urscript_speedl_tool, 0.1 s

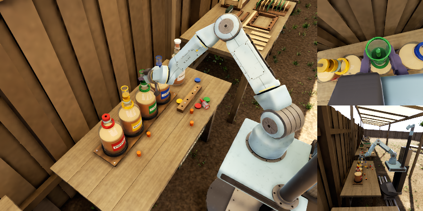R -113 746 882, -70 51 51, 59 -1 81, 35. Base. Camera 1050, -2 74 67, 100 3 0

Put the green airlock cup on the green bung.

speedl(in_tool([-0.058, -0.006, 0.032, 0.00, 0.00, 0.00]), a=5)
rq_move(181)
set_base([0.000, 0.000, 0.00])
